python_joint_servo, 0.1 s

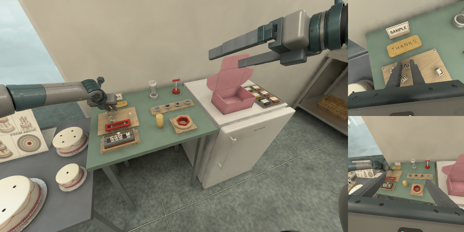R joints 76 61 -20 141 -92 88 67, 496 -239 432, 73 47 -50, 32 -88 -35, 128. L joints 95 32 -114 81 -113 49 60, 837 229 48, 55 -2 -84, -4 -100 0, 26. Torso joints 695. Base. Camera 137 -16 576, 73 -13 -67, -18 -98 0
right.servo_j([1.320, 1.066, -0.357, 2.455, -1.609, 1.531, 1.161])
right.gripper.move(0.128)
left.servo_j([1.653, 0.562, -1.982, 1.406, -1.967, 0.852, 1.048])
left.gripper.move(0.026)
torso.move(0.695)
base.move(0.000, 0.000, 0.000)

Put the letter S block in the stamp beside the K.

left.servo_j([1.634, 0.555, -1.983, 1.390, -1.974, 0.845, 1.050])
